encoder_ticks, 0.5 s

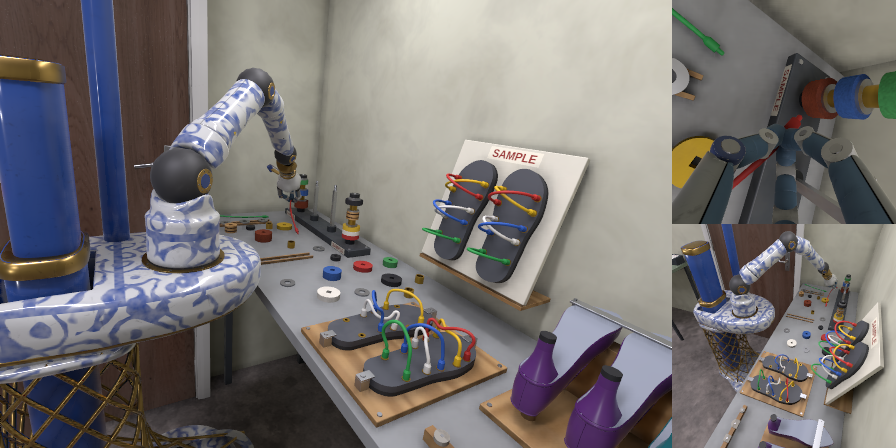R joints -43 51 5 81 26 9 24, 531 533 104, 36 55 -76, 93 -16 33, 0, tips 0 -6 148, 2 3 145, -7 6 148. Torso joints 536. Base. Camera -50 -770 451, 50 82 -29, 86 -50 9
1560,2624,2106,2972,2340,2150,2320,0,0,-6,148,2,3,145,-7,6,148,536,0,0,2048

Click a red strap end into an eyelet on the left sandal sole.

1381,2432,1831,3170,2353,2224,2528,58,0,30,116,-35,-20,101,35,-20,99,536,0,0,2048
